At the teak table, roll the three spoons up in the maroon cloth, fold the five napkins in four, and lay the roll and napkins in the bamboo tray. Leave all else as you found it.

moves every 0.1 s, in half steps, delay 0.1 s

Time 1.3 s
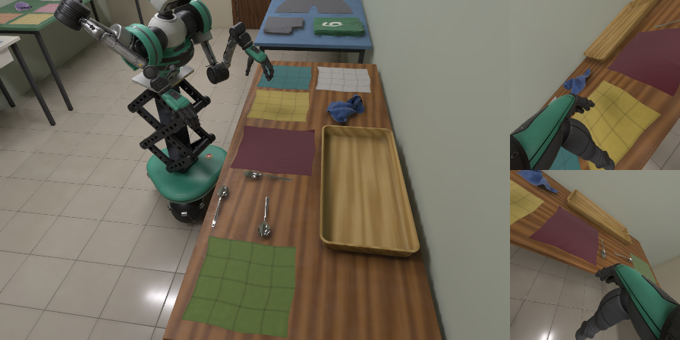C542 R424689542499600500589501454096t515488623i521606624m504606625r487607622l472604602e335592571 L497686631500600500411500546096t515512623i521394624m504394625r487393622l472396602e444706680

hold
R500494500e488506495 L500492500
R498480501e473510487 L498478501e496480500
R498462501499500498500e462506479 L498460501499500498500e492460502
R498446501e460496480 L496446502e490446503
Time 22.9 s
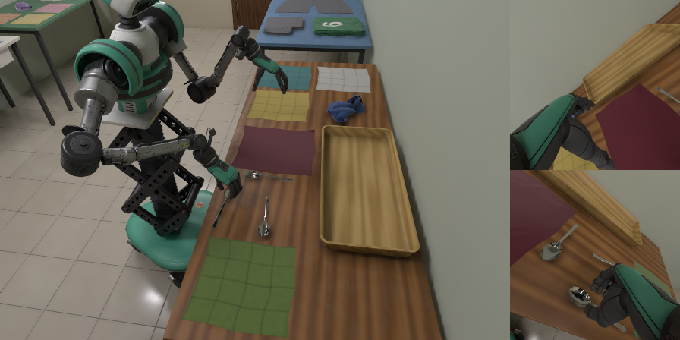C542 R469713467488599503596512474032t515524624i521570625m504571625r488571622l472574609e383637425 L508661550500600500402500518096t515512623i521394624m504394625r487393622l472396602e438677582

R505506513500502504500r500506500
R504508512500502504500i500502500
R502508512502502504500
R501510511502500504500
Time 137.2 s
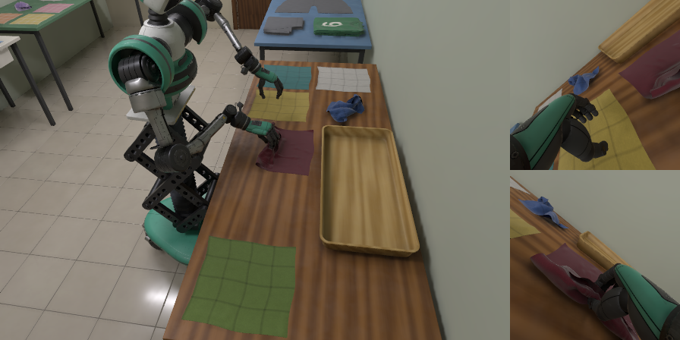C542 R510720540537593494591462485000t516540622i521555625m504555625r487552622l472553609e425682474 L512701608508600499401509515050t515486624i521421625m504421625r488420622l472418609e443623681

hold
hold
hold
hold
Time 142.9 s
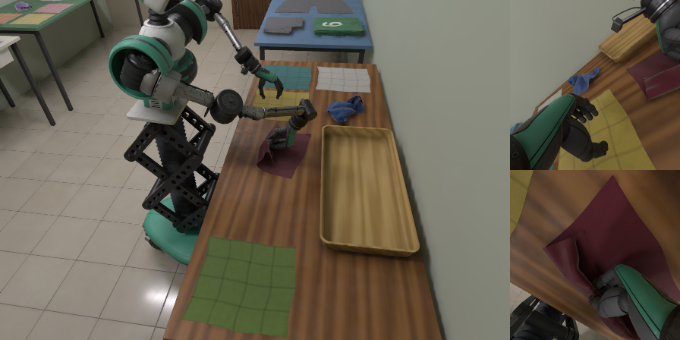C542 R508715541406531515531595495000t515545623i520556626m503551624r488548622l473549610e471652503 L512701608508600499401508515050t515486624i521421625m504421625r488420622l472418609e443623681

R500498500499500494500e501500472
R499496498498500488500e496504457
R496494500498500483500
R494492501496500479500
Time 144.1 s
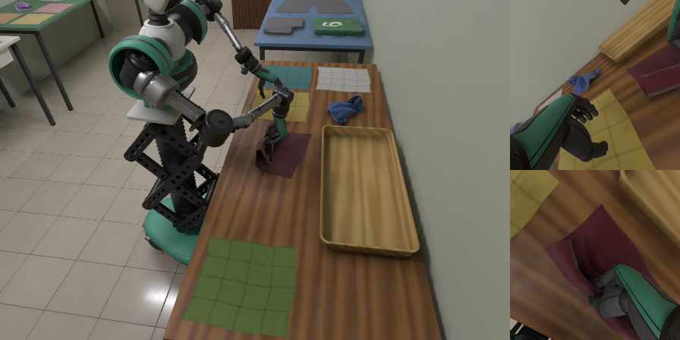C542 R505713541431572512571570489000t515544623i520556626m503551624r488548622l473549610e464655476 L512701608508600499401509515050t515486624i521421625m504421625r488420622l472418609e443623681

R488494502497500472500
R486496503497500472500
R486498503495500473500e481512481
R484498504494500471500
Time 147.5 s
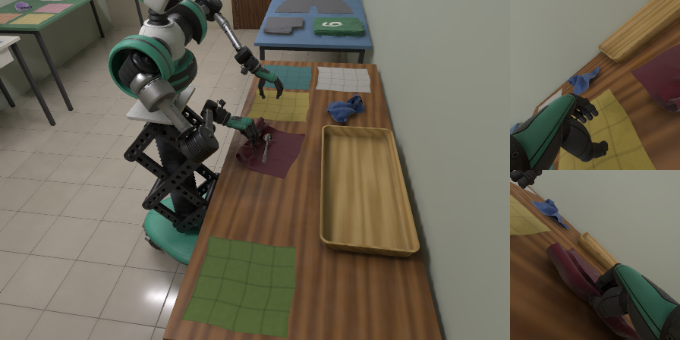C542 R491717544541590485589457487000t515544623i520555626m503551624r488548622l473549610e451667471 L512701608508600499401509515050t515486624i521421625m504421625r488420622l472418609e443623681

R492506502489500474500e491520521
R493506504490498476500e480526517
R495508503489498479500e472528512
R495506503491498482500e476522510
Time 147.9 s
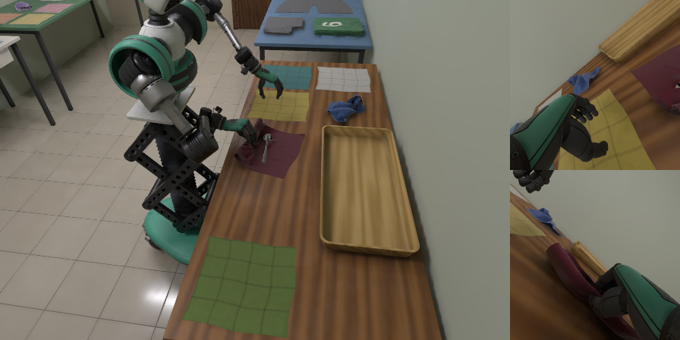C542 R490718544557580478580441491000t515544623i520555626m503551624r488548622l473549610e449671476 L512701608508600499401508515050t515486624i521421625m504421625r488420622l472418609e443623681

R496504502494500485500
R496502502496500488500r500499500e485512506
hold
R499500498498500496500e487508498
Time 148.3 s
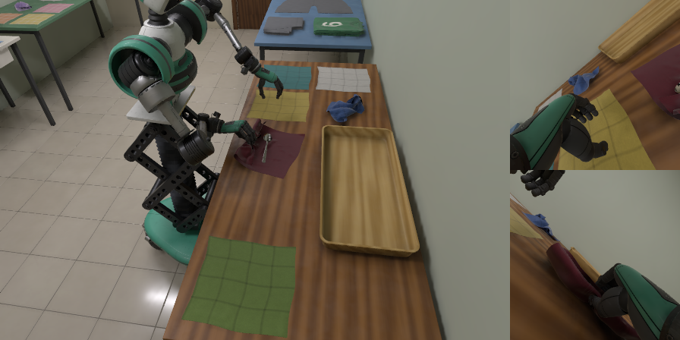C542 R490719545565572475573432495000t515544623i520555626m503551624r488548622l473549610e445675478 L512701608508600499401509515050t515486624i521421625m504421625r488420622l472418609e443623681

hold
hold
hold
hold
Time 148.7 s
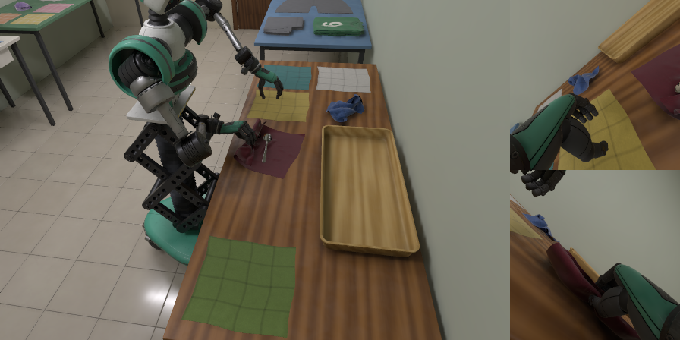C542 R490719545566571474572431495000t515544623i520555626m503551624r487547622l473549610e443676477 L512701608508600499401508515050t515486624i521421625m504421625r488420622l472418609e443623681

hold
hold
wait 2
R498500501501500502500t503523488i499481492m502495497r500501500l500501500e487506498
R498498501502502504500t501508496i500492496m501501499r500506500l500504500e480510497
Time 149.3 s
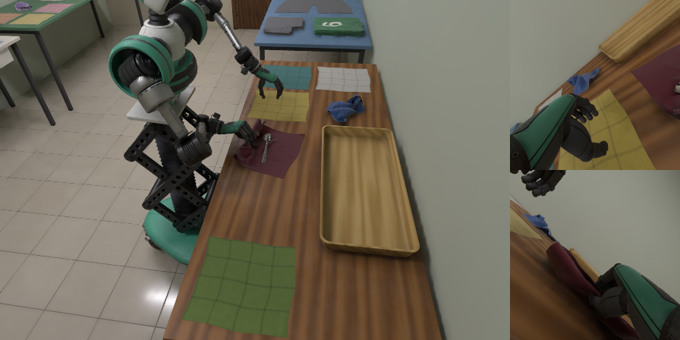C542 R490719545566571474572431495000t515544623i520555626m503551624r487547622l473549610e443676477 L512701608508600499401509515050t515486624i521421625m504421625r488420622l472418609e443623681

R496498502t500496501i502499499m501505501r500508500l500508500e478510498
R496496502504502503500t500490502i503503499m500509501r500509500l499510500e483508498
R496498502505502504500t499491502i501501499m500507501l500507500e483508498
R496498502505502504500t499489501i500506500m500507501r500507500l500508500e483510498
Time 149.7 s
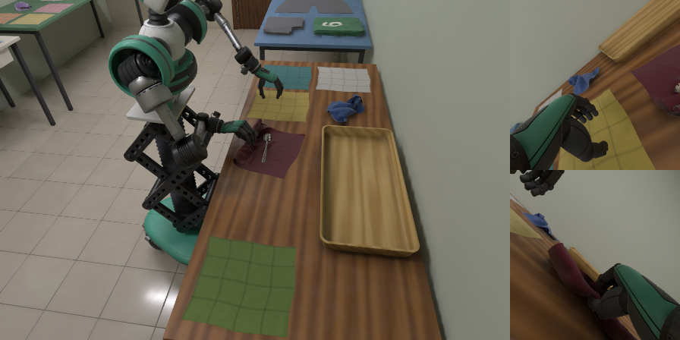C542 R489718545564573475574433493004t515537624i521557625m504557625r487556622l472558610e440677477 L512701608508600499401509515050t515486624i521421625m504421625r488420622l472418609e443623681

R496496500505504504500i500503500m500502500r500504500l500504500e481510499
R494496501505504506500t500493500i500505500m500503500r500505500l500505500
R495496503505504506500t500498500e479508499
R495498503505504506500t501499500i500504500m500504500r500504500l500504500
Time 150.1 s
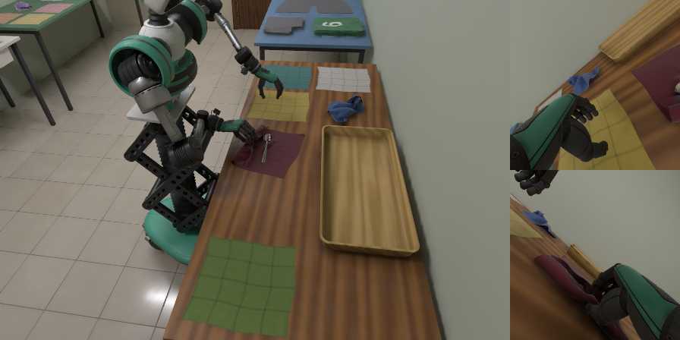C542 R488718545560576476576436489018t515528625i521562625m504561625r487562622l473564610e436679476 L512701608508600499401509515050t515486624i521421625m504421625r488420622l472418609e443623681

R495498503505504506500m500504500r500504500l500504500e478510500
R496498502505502506500t500499500i500503500
R495498503504502507500m500503500r500503500l500503500
R494498501506504508500
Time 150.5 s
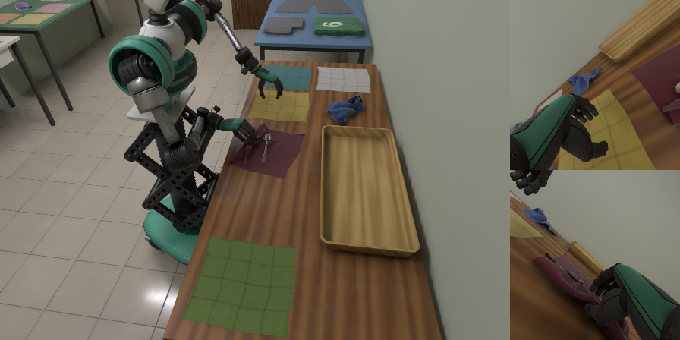C542 R487718546556580478579440485023t515528625i521565625m504566625r487566622l473568610e432681477 L512701608508600499401508515050t515486624i521421625m504421625r488420622l472418609e443623681

R493498504507504510500t500499500i500501500
R492498502507504510500
R491498505506504512500i500501500
R488498504509504513500
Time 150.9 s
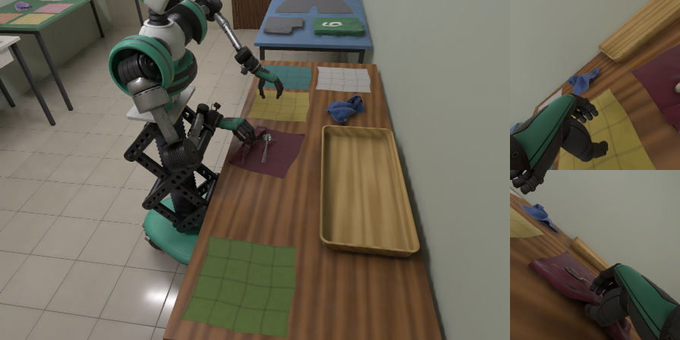C542 R485718546550584480582446480025t515527625i521567625m504567625r487568622l473570610e431681477 L512701608508600499401509515050t515486624i521421625m504421625r488420622l472418609e443623681

R487498505510504515500t500499500i500501500m500501500r500501500l500501500
R487498505510504515500
R488498504508504516500i500501500
R489498506507504514500t500499500
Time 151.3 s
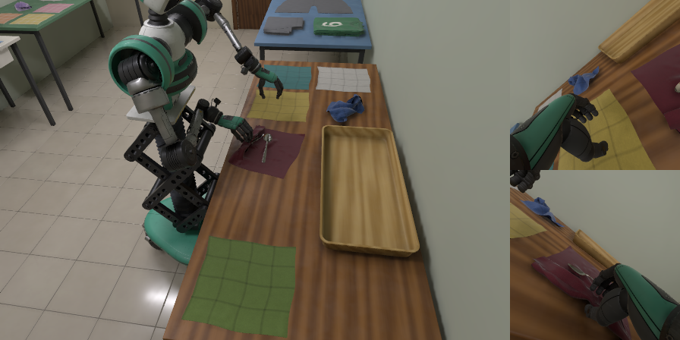C542 R483718548541590484586457474027t515526625i521568625m504568625r487568622l473570610e430682477 L512701608508600499401509515050t515486624i521421625m504421625r488420622l472418609e443623681

R491498505509504513500t500499500i500501500m500501500r500501500l500501500
R491498505508504511500
R492498502507504510500t500499500
R494500501504502507500i500501500
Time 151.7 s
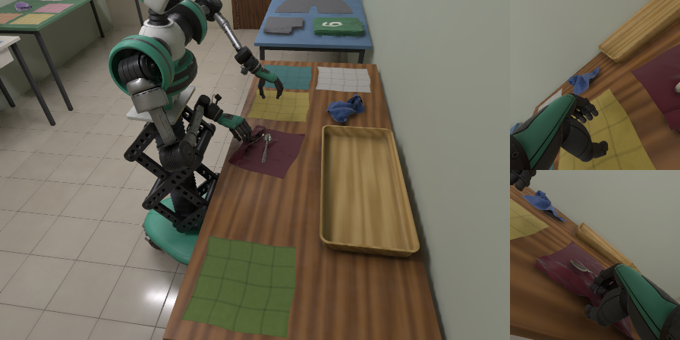C542 R480718549532594489589466470028t515525625i521569625m504569625r487569622l473571610e428683478 L512701608508600499401509515050t515486624i521421625m504421625r488420622l472418609e443623681

hold
R498500501501500502500
hold
hold
hold
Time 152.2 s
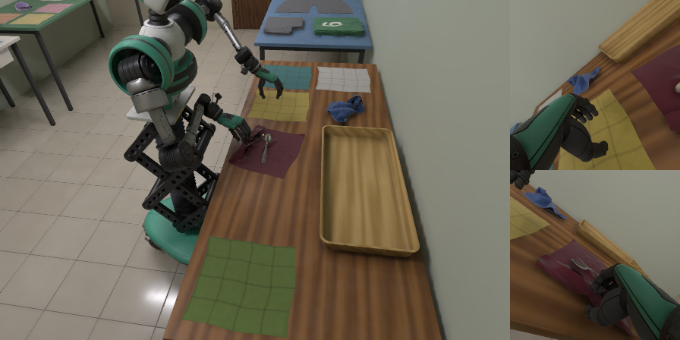C542 R479718549529595490590469469029t515525625i521569625m504569625r487569622l473571610e428683478 L512701608508600499401509515050t515486624i521421625m504421625r488420622l472418609e443623681

hold
hold
hold
hold
R500502500
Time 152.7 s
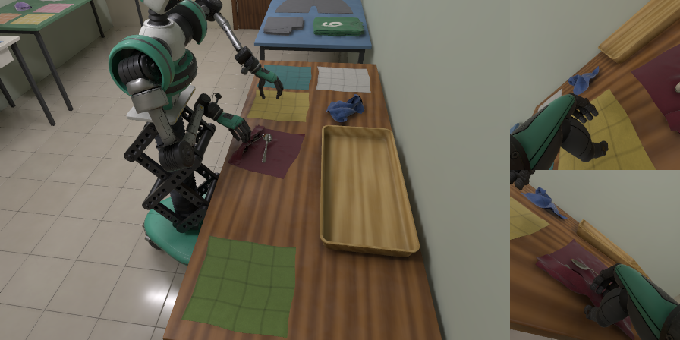C542 R480718549529595490590469469029t515525625i521569625m504569625r487569622l473571610e428683478 L512701608508600499401509515050t515486624i521421625m504421625r488420622l472418609e443623681

R500502500499500498500
R500502500
R500502500
R500504500499500498500t500501500i500498500m500499500r500499500l500499500
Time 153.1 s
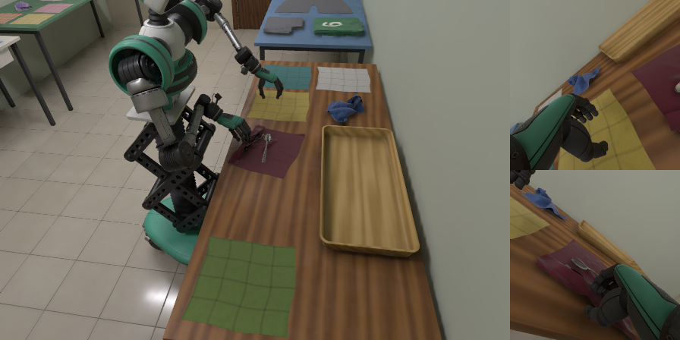C542 R480718549530595489590468469029t515525625i521569625m504569625r487569622l473571610e428683478 L512701608508600499401509515050t515486624i521421625m504421625r488420622l472418609e443623681

Rt501505499i500499500r500495500l500495500
R500502500500500496500t500502500m500498500r500497500l500498500
Rt500503499m500499500r500496500l500496500
R497500499498500496500t501508498i500496499m500498499r500497500
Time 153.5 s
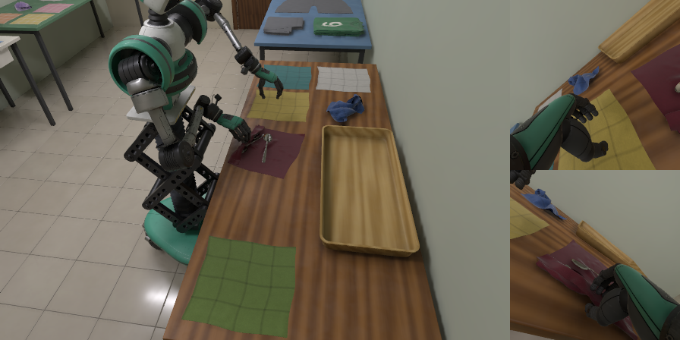C542 R480719549532594489589466469025t515528624i521568625m504568625r487566622l473568610e427683478 L512701608508600499401509515050t515486624i521421625m504421625r488420622l472418609e443623681

Rt500501500i500496500m500497500r500499500l500499500
R498500501498500496500t500503500i500499500m500499500r500498500l500498500
Rt499497502i500501501m500499501r500500499l500499500
R500500500498500496500t500501501i500497501m500496501r500498500l500498500
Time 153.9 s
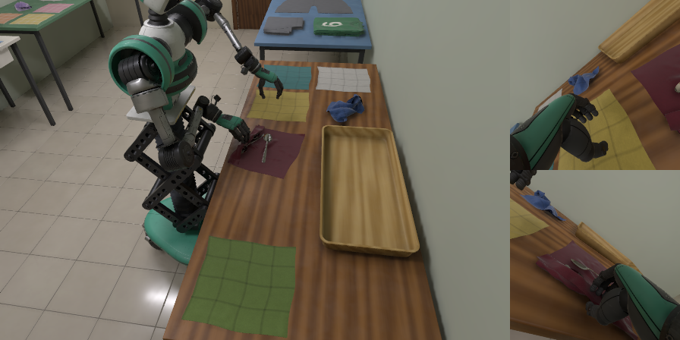C542 R479719549534593488588464469019t515531624i521566625m504566625r487564622l473566610e427683478 L512701608508600499401509515050t515486624i521421625m504421625r488420622l472418609e443623681

R499500498498500496500t500503499i500497500m500498500r500497500l500497500
R497502499500500496500t500502500i500498500m500498500r500498500
Rt500501500i500498500m500499500r500497500l500497500
R498502501498500496500t500505499i500496499m500497499r500496500l500496500
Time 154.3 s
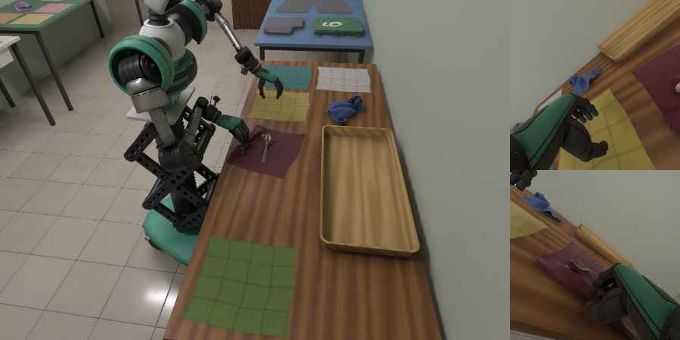C542 R479719549536592488587462469015t515533624i521563625m504563625r487561622l473563610e427683478 L512701608508600499401509515050t515486624i521421625m504421625r488420622l472418609e443623681

R500500500498500496500t500501500i500498500m500497500r500499500l500499500
R500500500498500496500t500502500i500498500m500499500r500497500l500497500
R500500500t501507498i500496499m500498499
R498500501498500496500t502517494i499491497m500495498r500497500l500497500
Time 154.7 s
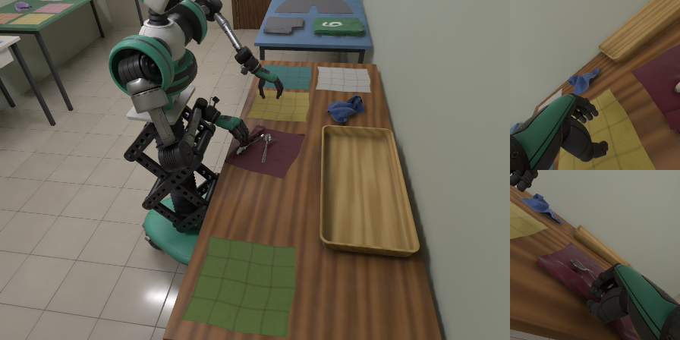C542 R479719549538591487586460470011t515535624i521561625m504561625r487558622l473560610e427683478 L512701608508600499401509515050t515486624i521421625m504421625r488420622l472418609e443623681

R498500501t502519492i499489496m500494497r500497500
R498500501500500496500t501513495m500496499
Rl499499500e488504502
R497502499498500496500
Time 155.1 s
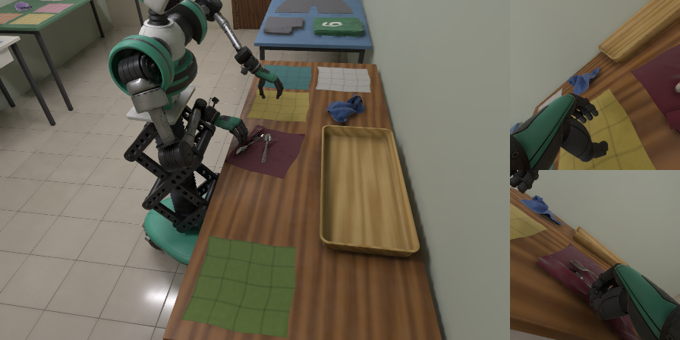C542 R479719549541590486585457470000t515547620i520557624m504555623r487555622l473558610e427684479 L512701608508600499401509515050t515486624i521421625m504421625r488420622l472418609e443623681

R499502498t502508497i500491497m500498500r500499500l500498500e485504501
hold
Rt502508497r500499500
Rt502509497i499490497m501498499r500498500l500498500
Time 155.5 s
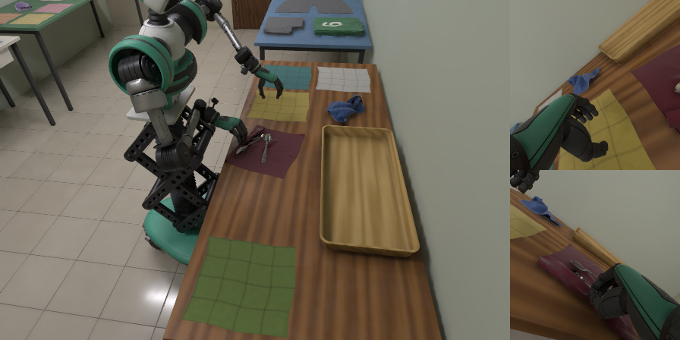C542 R479719549542590486585456471000t515549620i521556624m504554624r487554622l473556610e424684479 L512701608508600499401509515050t515486624i521421625m504421625r488420622l472418609e443623681

hold
Rm500497499
Rt503508496i500490496r500499500l500499500
Rt503509496r500499500
Rm500497499l500499500
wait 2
Rr500499500
R500498500
R498496501
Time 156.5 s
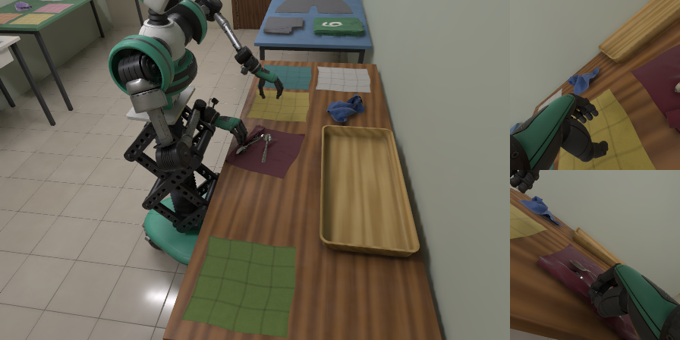C542 R479720549541590486585456471000t514550620i522554625m504553624r487551622l473553610e424684479 L512701608508600499401509515050t515486624i521421625m504421625r488420622l472418609e443623681

R498492501
R498488501e491504500
R498484501e485506501
R496484500e481506503
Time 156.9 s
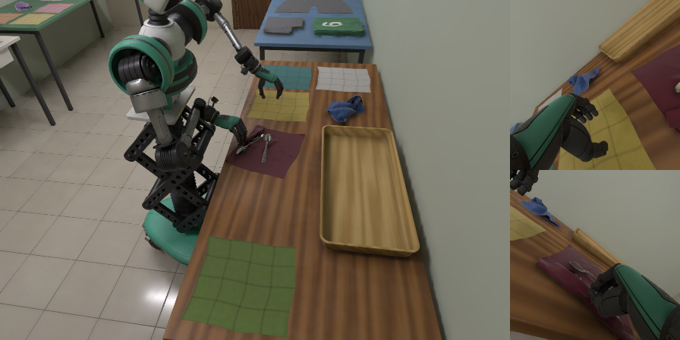C542 R479718549541590486585456471000t514550620i522554625m504553624r487550622l473553610e424685479 L512701608508600499401508515050t515486624i521421625m504421625r488420622l472418609e443623681

R497482499e483504502
R497484499e483504502
R498486501e484504504
R498490501e482504505
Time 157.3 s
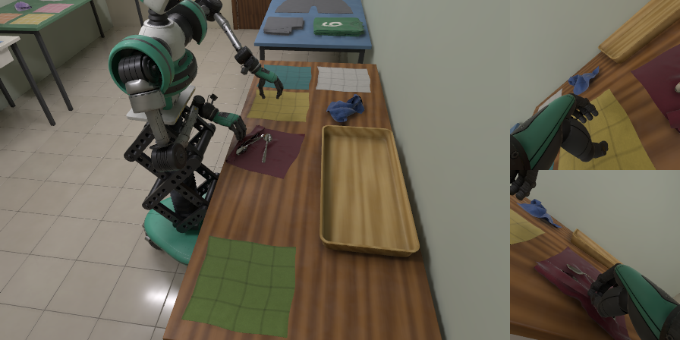C542 R478715549541590486585456471000t514550620i522554625m504553624r487550622l473553610e420686480 L512701608508600499401509515050t515486624i521421625m504421625r488420622l472418609e443623681

Re486504503
hold
R500498500
hold
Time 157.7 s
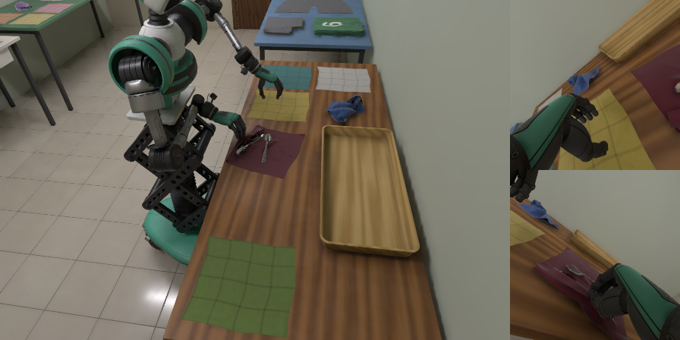C542 R478714549541590485585456471000t514550620i522554625m504553624r487550622l473553610e418686480 L512701608508600499401508515050t515486624i521421625m504421625r488420622l472418609e443623681

hold
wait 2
L502500495
R498500501 L503500489
R496500502501500502500 L508500480500502500500
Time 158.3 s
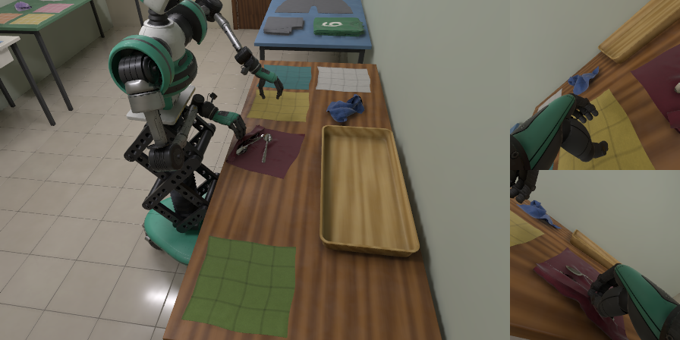C542 R478714549542590485585456471000t514550620i522554625m504553623r487550622l473553610e418686480 L512701607508600499401509515050t515486624i521421625m504421625r488420622l472418609e443624681

R493498504501502502500 L510500472
R490496503501502502500 L513500460500504500500
R488496504501502502500e482504509 L514500454500504500500t500499500i500501500
R488498504e474506511 L517500446500504500500
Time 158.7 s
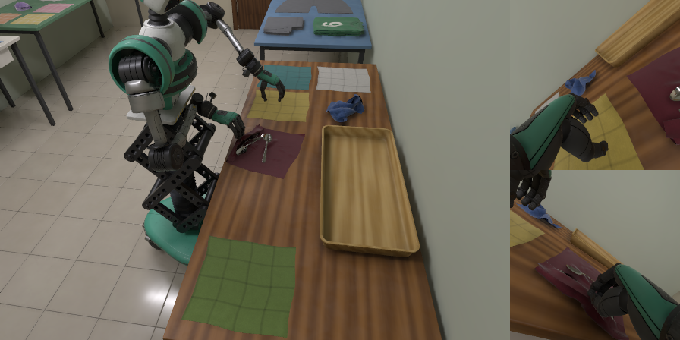C542 R477713550540590486585457470000t514550620i522554625m504553623r487550622l473553610e417687481 L514701601508600499402508517050t515486624i521421625m504421625r488420622l472418609e445631679

R488498506501502502500e473506514 L518500443500504500500
R488496506501502502500e475506513 L519500436500506500500
R488496506502502504500e476506515 L520502435500506500500
R487496505502502504500e475506513 L519502433501506502500l500501500
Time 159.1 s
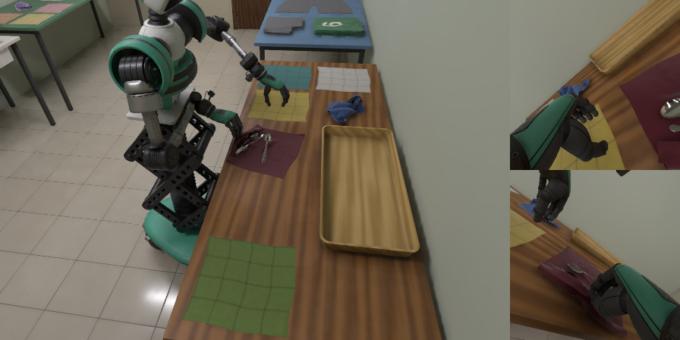C542 R474713551539591486585459468000t514550620i522554625m504553623r487550622l473553610e412688483 L518702589508600498402508520049t515485624i521422625m504421625r488420622l472418609e451645673

R487496505e476504515 L519502433r500501500
R488496506501502502500e476502515 L518500434500504500500
R488498506501502502500e476502515 L514502436500506500500
R489498506501502502500e476502515 L514502441500506500500
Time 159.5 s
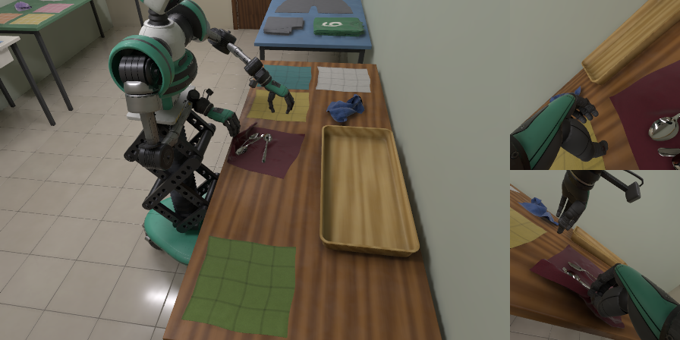C542 R472712552537592486586461467000t514550620i522554625m504553623r487550622l473553610e407689486 L522702576507600499403507523049t515485624i521422625m504421625r488421622l472419609e458657662

R488498504501502502500e477502512 L512504444500506500500
R490496503501502502500e485502510 L511504447
R493496504501502502500e492500506 L509506448500504500500
R495498503 L507508444498504501500
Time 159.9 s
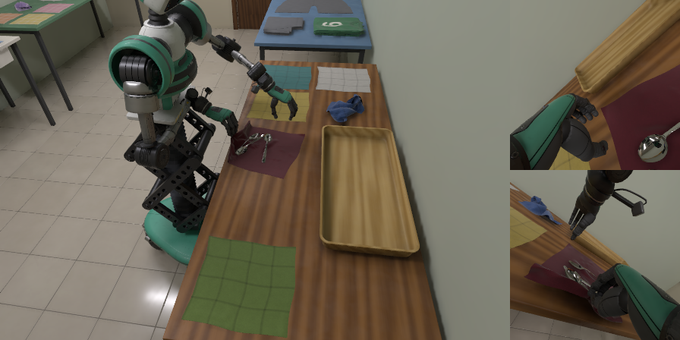C542 R469712553535592486586462465000t514550620i522554625m504552623r487550622l473553610e403689488 L524703565507600499404507527049t515485624i521422625m504421625r488421622l472419609e463663653

L506512443498506501500
L505518441501506502500
L505518441501506502500
L504520439500506500500
